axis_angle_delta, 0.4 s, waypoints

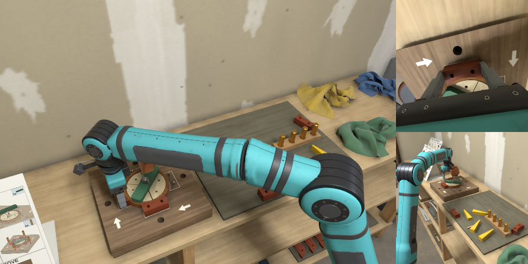R 406 715 932, 0 0 -100, 94 33 1, 75. Camera -212 537 1710, 74 -8 -67, -11 -99 -1

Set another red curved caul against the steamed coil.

position: 0.0 -0.1 -0.2; rotation: -0.70 0.71 -0.01 0.1; gripper: 8.5
